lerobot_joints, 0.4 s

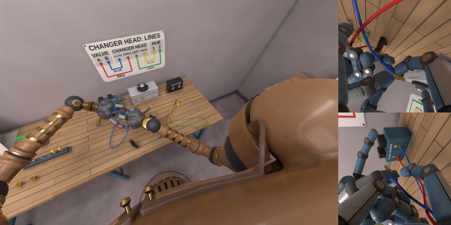R joints 82 20 -120 126 -1 -48 -113, 639 51 157, 80 49 -35, -59 50 -63, 0, tips 0 27 138, 30 0 179, 0 -22 95, -30 0 179. L joints 52 63 -92 101 96 -61 -66, 662 47 152, 0 -71 -71, 29 67 -68, 8, tips 0 13 161, 115 0 177, -1 -14 161, -116 0 177. Torso joints 393. Base. Camera 102 -30 808, 52 -26 -81, -44 -90 0
{"right_j1.pos": 82.3, "right_j2.pos": 19.5, "right_j3.pos": -119.9, "right_j4.pos": 125.8, "right_j5.pos": -1.4, "right_j6.pos": -47.7, "right_j7.pos": -113.2, "right_grip.pos": 0, "right_thumb_x.pos": 0.0, "right_thumb_y.pos": 26.5, "right_thumb_z.pos": 137.9, "right_index_x.pos": 29.9, "right_index_y.pos": 0.1, "right_index_z.pos": 178.8, "right_middle_x.pos": 0.0, "right_middle_y.pos": -22.2, "right_middle_z.pos": 95.1, "right_ring_x.pos": -30.1, "right_ring_y.pos": -0.3, "right_ring_z.pos": 178.8, "left_j1.pos": 52.2, "left_j2.pos": 63.0, "left_j3.pos": -91.6, "left_j4.pos": 101.0, "left_j5.pos": 95.8, "left_j6.pos": -61.2, "left_j7.pos": -66.2, "left_grip.pos": 4, "left_thumb_x.pos": 0.0, "left_thumb_y.pos": 13.3, "left_thumb_z.pos": 160.7, "left_index_x.pos": 115.2, "left_index_y.pos": 0.0, "left_index_z.pos": 176.6, "left_middle_x.pos": -0.6, "left_middle_y.pos": -14.0, "left_middle_z.pos": 160.9, "left_ring_x.pos": -116.4, "left_ring_y.pos": 0.0, "left_ring_z.pos": 177.1, "t1.pos": 393.3, "forward.pos": 0.0, "left.pos": 0.0, "turn_left.pos": 0.0}

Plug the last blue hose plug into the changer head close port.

{"right_j1.pos": 82.0, "right_j2.pos": 19.1, "right_j3.pos": -119.4, "right_j4.pos": 125.4, "right_j5.pos": -1.5, "right_j6.pos": -47.4, "right_j7.pos": -113.4, "right_grip.pos": 0, "right_thumb_x.pos": 0.0, "right_thumb_y.pos": 34.6, "right_thumb_z.pos": 122.0, "right_index_x.pos": 29.2, "right_index_y.pos": 0.3, "right_index_z.pos": 178.9, "right_middle_x.pos": 0.0, "right_middle_y.pos": -22.3, "right_middle_z.pos": 103.2, "right_ring_x.pos": -30.2, "right_ring_y.pos": -0.3, "right_ring_z.pos": 178.7, "left_j1.pos": 52.2, "left_j2.pos": 63.0, "left_j3.pos": -91.6, "left_j4.pos": 101.1, "left_j5.pos": 95.9, "left_j6.pos": -61.2, "left_j7.pos": -66.2, "left_grip.pos": 0, "left_thumb_x.pos": 1.0, "left_thumb_y.pos": -1.5, "left_thumb_z.pos": 147.9, "left_index_x.pos": 115.3, "left_index_y.pos": 0.0, "left_index_z.pos": 176.6, "left_middle_x.pos": -2.6, "left_middle_y.pos": 7.2, "left_middle_z.pos": 144.5, "left_ring_x.pos": -116.2, "left_ring_y.pos": 0.0, "left_ring_z.pos": 177.2, "t1.pos": 393.3, "forward.pos": 0.2, "left.pos": 0.0, "turn_left.pos": 0.0}
